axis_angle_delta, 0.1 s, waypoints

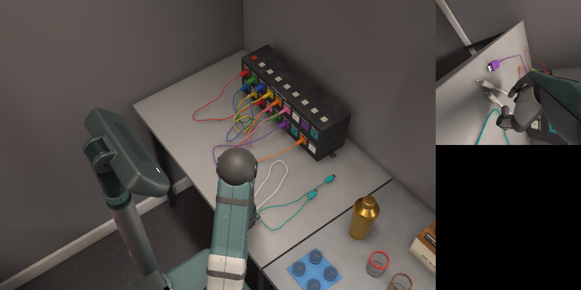R 380 311 35, 52 -8 -85, 16 99 0, 12, tips 17 27 106, 17 65 107, 6 43 74. Base. Camera -132 -382 1497, 30 54 -78, 83 -55 -6

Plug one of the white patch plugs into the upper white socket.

position: 0.0 0.1 -0.4; rotation: -0.03 -0.78 0.63 5.6; gripper: 1.0; thumb: 0.0 0.3 -0.1; index: 0.0 -0.2 -0.1; middle: 0.0 0.1 -0.1
base: 0.0 0.0 -0.1
